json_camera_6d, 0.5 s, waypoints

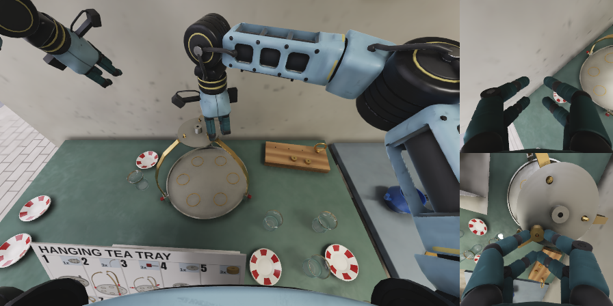R -35 -58 470, 1 61 79, -24 -77 60, 16, tips 18 -15 130, 19 18 131, -19 6 127, -19 -4 127. L -326 -217 454, 0 -4 100, 71 71 3, 21, tips 19 18 131, 19 -18 131, -19 -18 131, -19 18 131. Base. Head 0 52. Camera 635, 0 -61 -79
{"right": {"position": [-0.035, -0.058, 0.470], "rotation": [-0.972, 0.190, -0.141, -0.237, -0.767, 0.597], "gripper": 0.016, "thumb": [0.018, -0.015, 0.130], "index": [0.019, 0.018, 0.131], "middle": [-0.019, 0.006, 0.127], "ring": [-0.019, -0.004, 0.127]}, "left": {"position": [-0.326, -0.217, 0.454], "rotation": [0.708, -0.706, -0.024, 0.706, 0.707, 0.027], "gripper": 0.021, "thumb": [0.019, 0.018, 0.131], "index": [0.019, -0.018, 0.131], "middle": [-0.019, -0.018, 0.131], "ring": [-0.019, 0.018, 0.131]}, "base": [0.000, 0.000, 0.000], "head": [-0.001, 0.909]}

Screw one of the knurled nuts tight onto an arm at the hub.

{"right": {"position": [-0.034, -0.056, 0.467], "rotation": [-1.000, -0.014, 0.012, 0.019, -0.789, 0.614], "gripper": 0.001, "thumb": [0.018, 0.010, 0.117], "index": [0.019, -0.020, 0.107], "middle": [-0.019, -0.021, 0.109], "ring": [-0.019, 0.022, 0.108]}, "left": {"position": [-0.326, -0.217, 0.454], "rotation": [0.708, -0.705, -0.023, 0.706, 0.708, 0.027], "gripper": 0.021, "thumb": [0.019, 0.019, 0.131], "index": [0.019, -0.019, 0.131], "middle": [-0.019, -0.019, 0.131], "ring": [-0.019, 0.018, 0.131]}, "base": [0.000, 0.000, 0.000], "head": [-0.001, 0.909]}
